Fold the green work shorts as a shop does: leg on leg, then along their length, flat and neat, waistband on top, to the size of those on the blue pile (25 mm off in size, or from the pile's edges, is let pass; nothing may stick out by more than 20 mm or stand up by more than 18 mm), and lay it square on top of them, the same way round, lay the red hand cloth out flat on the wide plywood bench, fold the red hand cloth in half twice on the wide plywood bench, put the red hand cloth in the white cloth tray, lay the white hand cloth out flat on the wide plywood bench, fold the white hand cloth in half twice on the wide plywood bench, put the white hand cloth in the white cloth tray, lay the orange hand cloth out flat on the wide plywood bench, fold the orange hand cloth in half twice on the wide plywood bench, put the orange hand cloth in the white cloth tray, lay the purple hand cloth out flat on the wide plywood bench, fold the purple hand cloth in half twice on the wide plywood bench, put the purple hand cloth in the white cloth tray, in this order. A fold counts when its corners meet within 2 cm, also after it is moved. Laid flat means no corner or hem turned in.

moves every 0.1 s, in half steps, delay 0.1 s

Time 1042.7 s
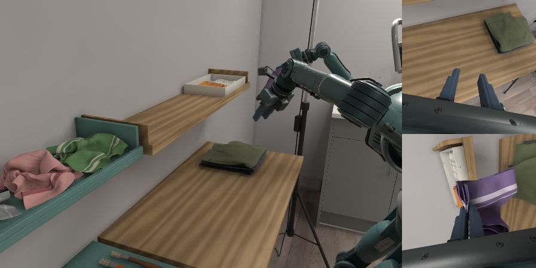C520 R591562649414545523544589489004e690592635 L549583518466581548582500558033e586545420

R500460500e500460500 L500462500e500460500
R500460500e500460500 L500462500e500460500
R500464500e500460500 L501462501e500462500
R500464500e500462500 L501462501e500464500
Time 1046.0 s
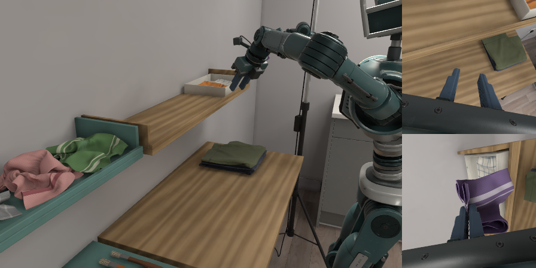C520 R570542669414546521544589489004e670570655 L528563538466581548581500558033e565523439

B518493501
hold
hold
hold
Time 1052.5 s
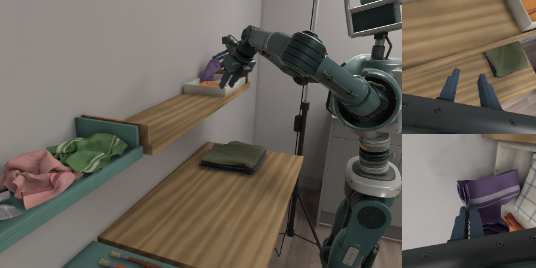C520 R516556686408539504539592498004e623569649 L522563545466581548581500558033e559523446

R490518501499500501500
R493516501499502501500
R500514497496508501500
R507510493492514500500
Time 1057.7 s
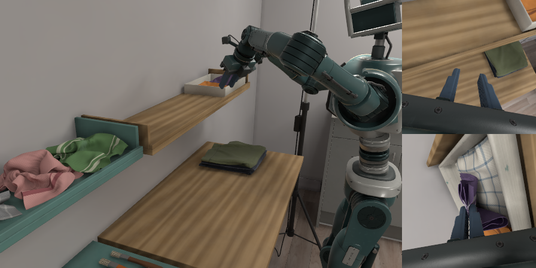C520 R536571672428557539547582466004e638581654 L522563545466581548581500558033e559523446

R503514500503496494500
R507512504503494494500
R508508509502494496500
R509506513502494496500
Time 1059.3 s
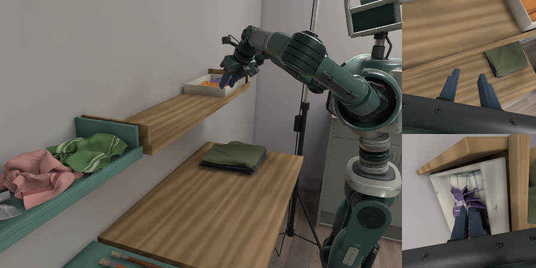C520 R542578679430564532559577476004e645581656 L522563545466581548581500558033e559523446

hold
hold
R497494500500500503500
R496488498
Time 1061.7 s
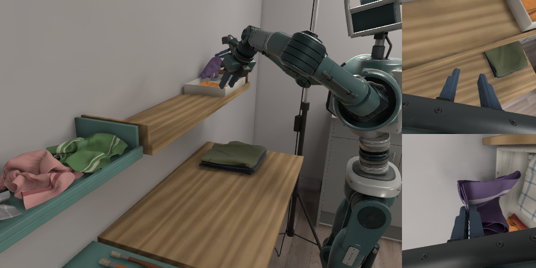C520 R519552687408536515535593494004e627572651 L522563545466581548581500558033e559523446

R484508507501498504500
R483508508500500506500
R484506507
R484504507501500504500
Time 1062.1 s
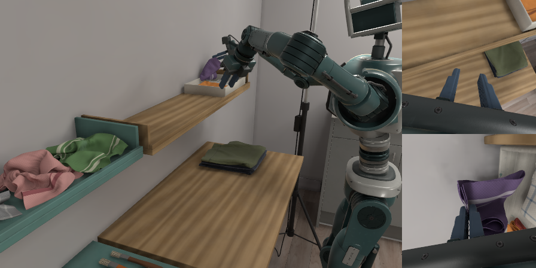C520 R515554688406532514532595495004e625573650 L522563545466581548581500558033e559523446

R489502505501500504500
R493500504
hold
hold
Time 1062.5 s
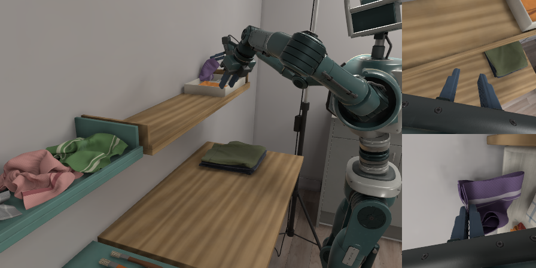C520 R513555689406530514529595496004e623572649 L522563545466581548581500558033e559523446

hold
hold
hold
R500502500
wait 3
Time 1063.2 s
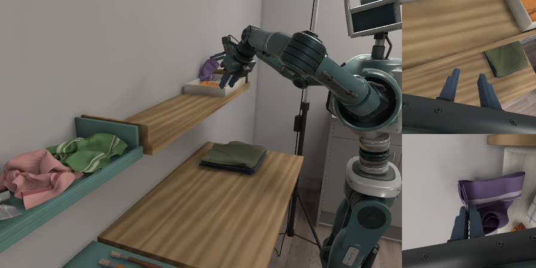C520 R512555689406530514529595496004e623572648 L522563545466581548581500558033e559523446

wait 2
R501502501500502500500
R503506500499504501500
R504510499497506500500
R504514499496508498500
R506514497494510497500
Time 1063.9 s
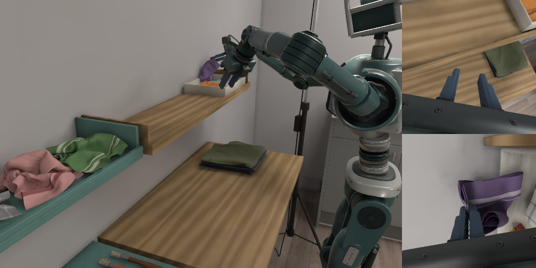C520 R513556689406530516529595494004e624574649 L522563545466581548581500558033e559523446

R510510496494512497500
R516508493496510496500
R520508492495508494500
R522506491495510494500
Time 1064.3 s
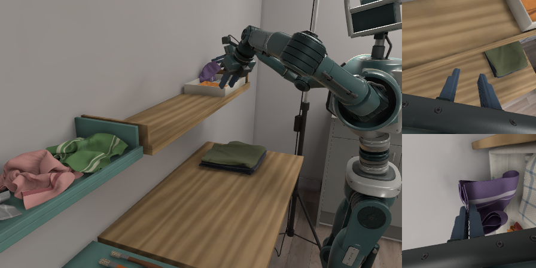C520 R515559688408533523531594488004e627576650 L522563545466581548581500558033e559523446

R522506491495510494500
R522506488495510494500e518500510
R523506489493510493500
R523506489493510493500
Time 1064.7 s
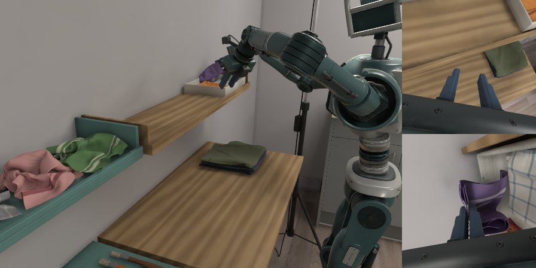C520 R520560686412538528534592481004e631578652 L522563545466581548581500558033e559523446

R522506488495510491500
R520508489495510491500
R520508489496508493500
R522510491496508493500
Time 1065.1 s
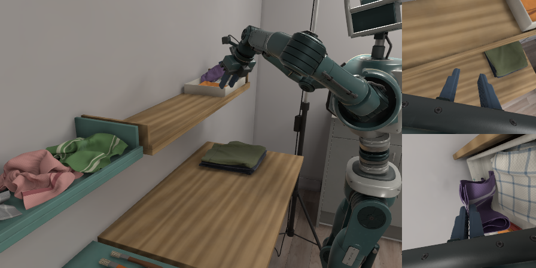C520 R525562684417545533538589474004e633578653 L522563545466581548581500558033e559523446

R519512491495508491500
R517512492496508490500
R514512492497508491500
R511510495497506494500
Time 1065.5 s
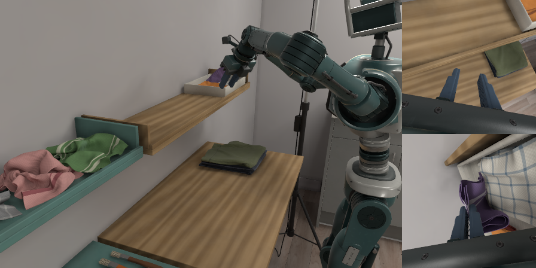C520 R529565682422551536542586469004e634578653 L522563545466581548581500558033e559523446

R507508496496502496500
hold
hold
R500500500
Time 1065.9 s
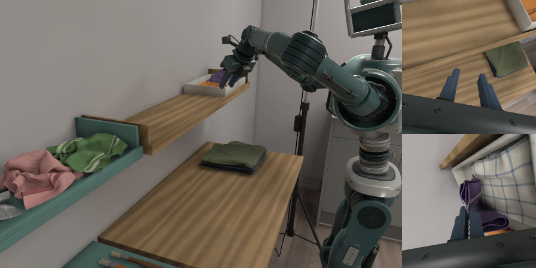C520 R531566681425554537543584466004e635578654 L522563545466581548581500558033e559523446

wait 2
R501502499500504500500
R503504494500508497500
R506508492499510496500
R510510490499514496500
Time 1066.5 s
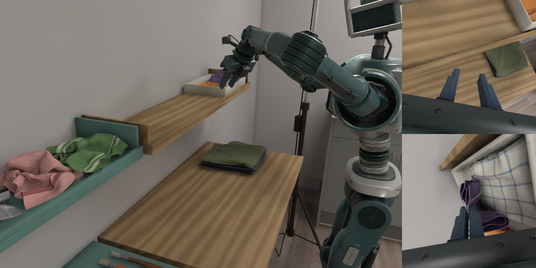C520 R532567680426555539543583465004e635578653 L522563545466581548581500558033e559523446

R513512491496516496500
R512512492496518496500
R511512495497514494500
R511514495500508494500
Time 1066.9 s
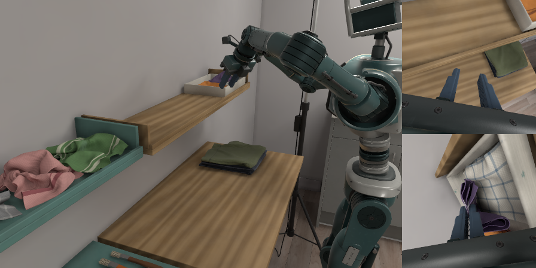C520 R534569678433558546541581459004e634579653 L522563545466581548581500558033e559523446

R510516496500502494500
R509518497500500494500
R509516497500498494500
R509514497500496494500
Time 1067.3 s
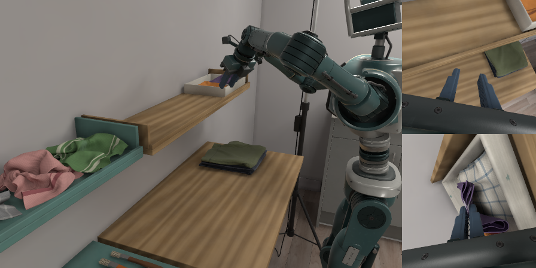C520 R536572677437560549543580457004e634580653 L522563545466581548581500558033e559523446

R508512500500490494500
R510512502500486494500
R508512503503486494500
R507510504503488494500
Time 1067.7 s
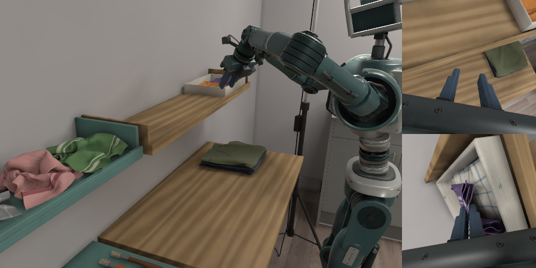C520 R538575677436563545549578461004e637580654 L522563545466581548581500558033e559523446

R506506503502490496500
R504504504500492497500
hold
hold
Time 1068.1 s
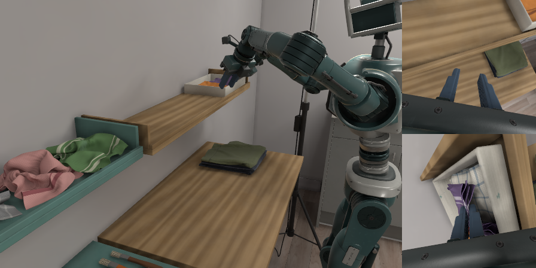C520 R539577678435564541554577466004e640580655 L522563545466581548581500558033e559523446

hold
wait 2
R501502501
R501502501500498500500
R503504503501496501500
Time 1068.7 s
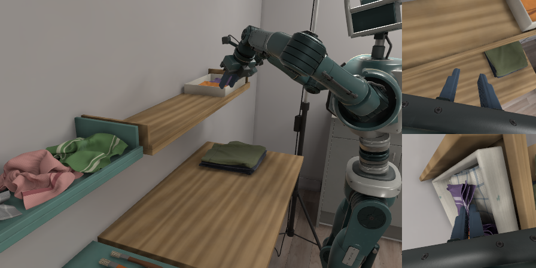C520 R540577678435564540555577467004e640581655 L522563545466581548581500558033e559523446

R504506504501496501500
R503508503501496501500
R503506500501496501500
R503506500
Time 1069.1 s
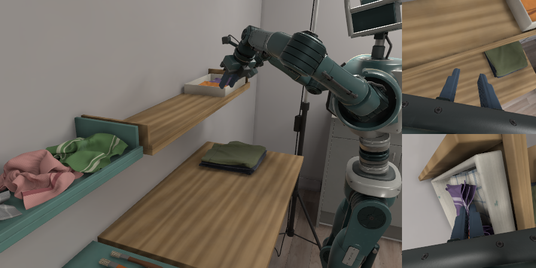C520 R540579679433563539555578469004e642581655 L522563545466581548581500558033e559523446

R501506501501498501500
R501506501
R500504500500498500500
R500502500
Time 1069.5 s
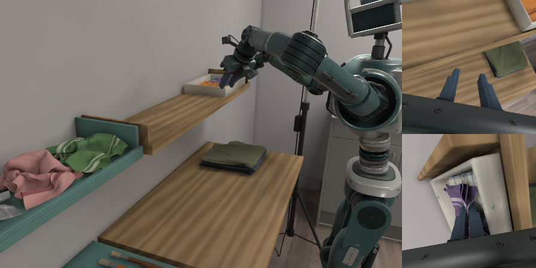C520 R541580679431562538554579471004e644582656 L522563545466581548581500558033e559523446

hold
R500500500
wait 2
R500498500500500500510
R500498500500500500511
R500496500
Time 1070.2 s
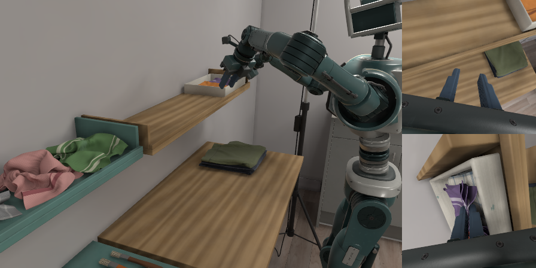C520 R540580679431562538554579471008e644582656 L522563545466581548581500558033e559523446

hold
R500498500
hold
hold
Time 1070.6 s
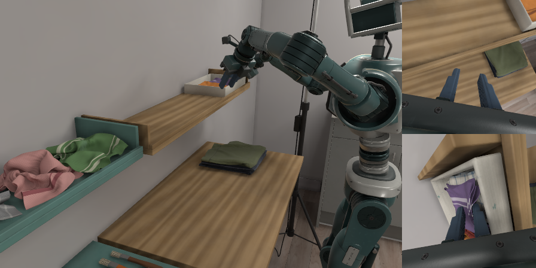C520 R540579679431562538554579471015e644582656 L522563545466581548581500558033e559523446

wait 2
R501500499
R503498497
R506496497
R506494497
R507492496
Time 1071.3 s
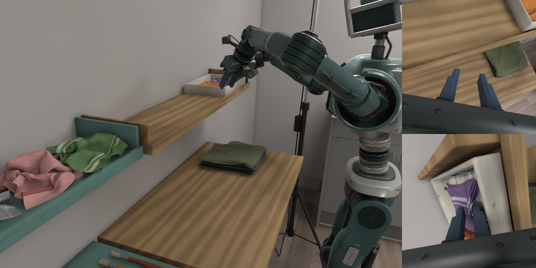C520 R541579679431562538554579471015e644582656 L522563545466581548581500558033e559523446

R510490496
R511492495
R513492493500500500503
R513490493
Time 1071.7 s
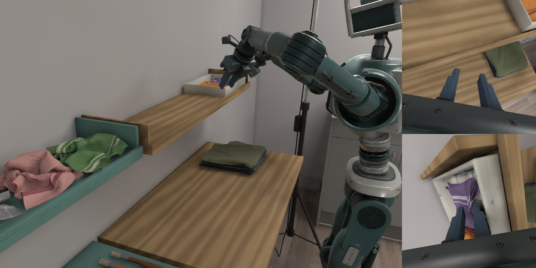C520 R543577678431562538554579471015e646581656 L522563545466581548581500558033e559523446

R513488493
R510486493499498499500
R507484496496498496500
R506482497495498491500
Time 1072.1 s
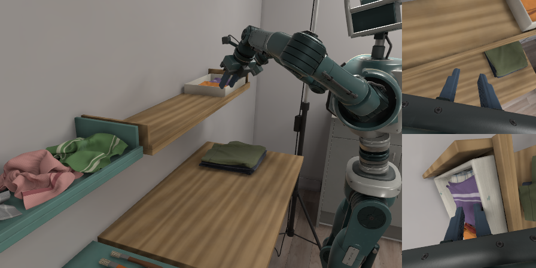C520 R546574676431562537555578471018e647580657 L522563545466581548581500558033e559523446

R504478499493496490500
R504474499493496490500
R503474500496498490500
R501478499496498493500
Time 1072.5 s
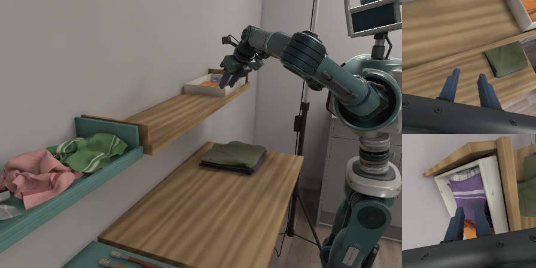C520 R547570676435569533561573468018e643576657 L522563545466581548581500558033e559523446

R500484500497498494500
hold
R500500500500500500500
hold
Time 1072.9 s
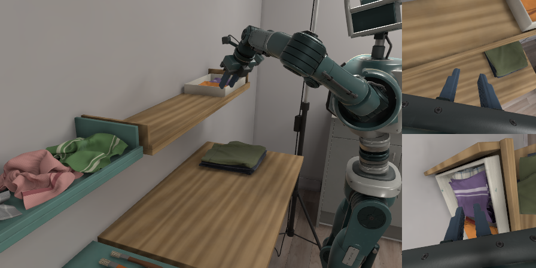C520 R547566676438572531564569468018e640573657 L522563545466581548581500558033e559523446

hold
R496498501499496499503
R490496504497492494507
R484494507496488490500
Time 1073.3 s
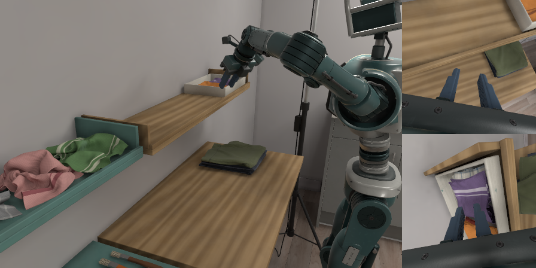C520 R547566676438572530565569468021e640573657 L522563545466581548581500558033e559523446

R481494509496486487503
R478492509496486487500
R478490509496484487503
R478490509496484487500
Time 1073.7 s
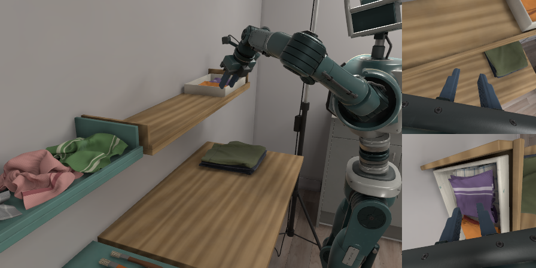C520 R543565678442578522574562473028e633568655 L522563545466581548581500558033e559523446

R480492511496484487500
R483494508497488491500
R490496504497492494500
R496498501
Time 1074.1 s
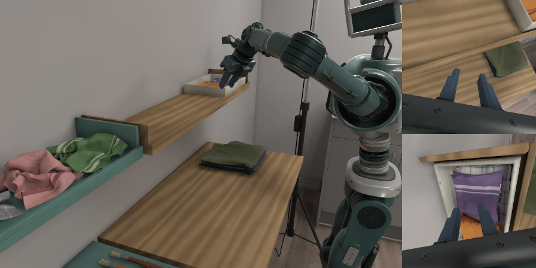C520 R539563680447584513582554480031e625560651 L522563545466581548581500558033e559523446

R499498501500500500503
hold
hold
hold
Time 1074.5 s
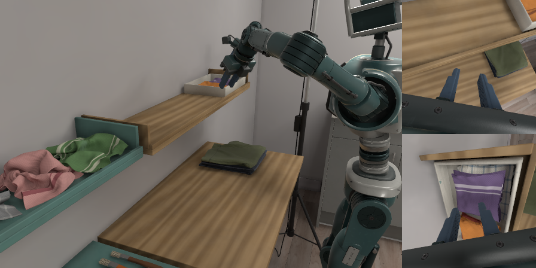C520 R538562680448585512583553481034e623559650 L522563545466581548581500558033e559523446

hold
R507498496501500501500 L503500497500500500503
R517494489503502506510 L504500493500500500511
R532488478502504511500 L509500486
R543484470502506514515 L513500482500500500509
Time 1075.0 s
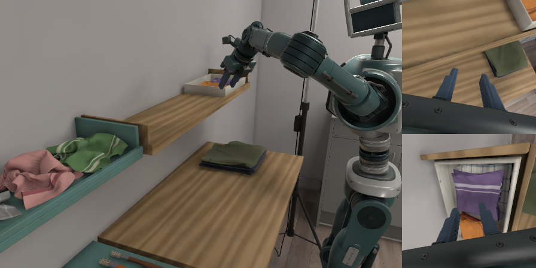C520 R540562679446583513581555481038e626561651 L522563544466581548581500558044e559524445

R551484466504506516500 L516498479
R551488463504506516507 L515498478500500500506
R551492463504506516500 L515500478
R551494461504506513505 L516502476500500500506
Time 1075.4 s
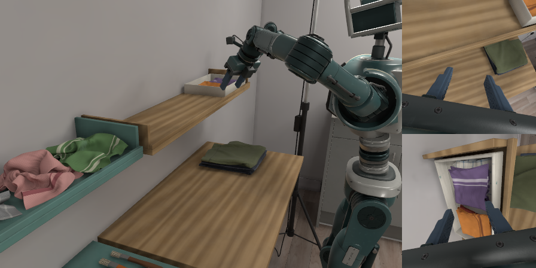C520 R550559672438576518573565480060e638569657 L525563540466581548581500558059e561525441

R551496461502504511500 L515500475
R551496461501504510505 L515500475500500500505
R551496461503504509500 L516500476
R551498461504504510505 L515500475500500500505
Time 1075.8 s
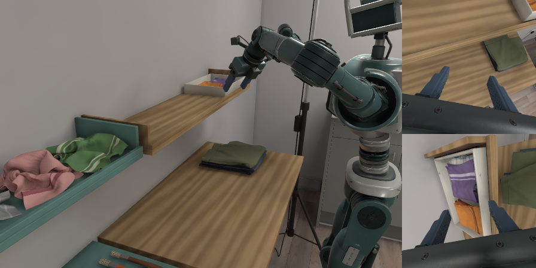C520 R562558663431569523566572479070e651573660 L529563534466581548581500558070e563528435

R549498459502504511500 L515500475
R545498460503504509500 L514500476
R533498471501502504500 L510500482
R520500484500502503500 L506500489499500499500
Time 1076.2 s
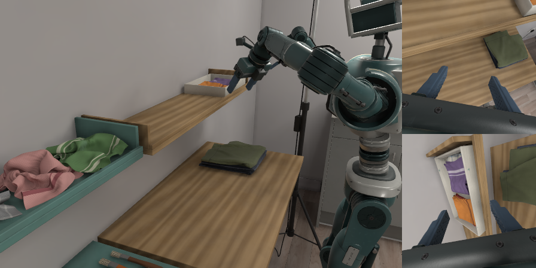C520 R572557654427563527559578479075e663574661 L532563529466581548581500558075e566531430

R507500493
R501500499500500500503 L501500499500500500503
R500500500
hold
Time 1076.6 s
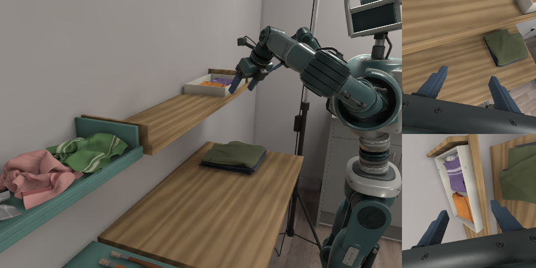C520 R575557652426562528558579478078e666574661 L533563527466581548581499558077e567532429

hold
hold
hold
hold
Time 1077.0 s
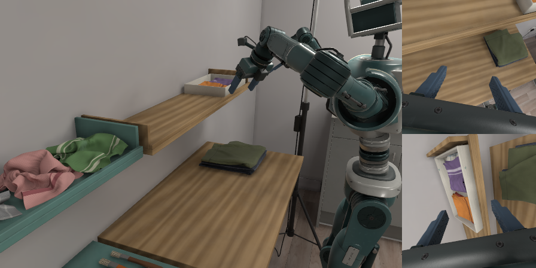C520 R575557652426562528558579479078e666574661 L533563527466581548581499558078e567532429

hold
hold
hold
hold
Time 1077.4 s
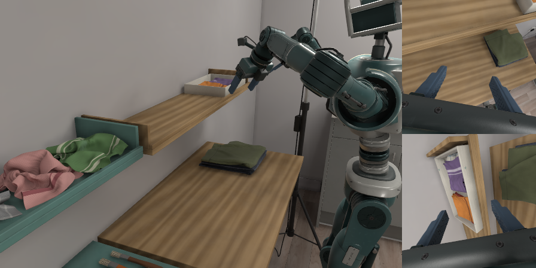C520 R575557652426562528558579479078e666574661 L533563527466581548581499558078e567532429

done
